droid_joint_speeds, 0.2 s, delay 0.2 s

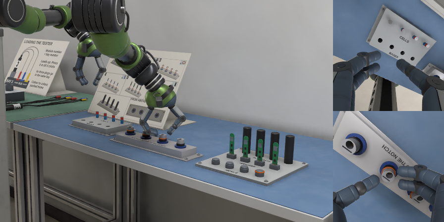R joints -32 3 69 -47 -69 -87, 455 -85 46, 4 -6 -100, -71 70 -7, 26, tips 0 -22 130, 12 21 130, -12 21 131. L joints 21 3 91 40 -90 96, 486 301 167, -1 0 -100, 43 -90 0, 26, tips 0 22 145, 12 -21 147, -12 -21 147. Torso joints 836. Base. Camera -533 -1002 388, 72 66 -20, 68 -73 2

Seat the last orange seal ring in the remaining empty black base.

[0.36, -0.25, 0.35, 0.03, 0.18, -0.34, 0.75, 0.000, -0.017, 0.000, 0.000, 0.014, 0.000, 0.000, 0.014, 0.000, 0.00, 0.00, 0.00, 0.00, 0.00, 0.00, 0.79, 0.000, 0.000, 0.000, 0.000, 0.000, 0.000, 0.000, 0.000, 0.000, 0.000, 0.000, 0.000, 0.00]
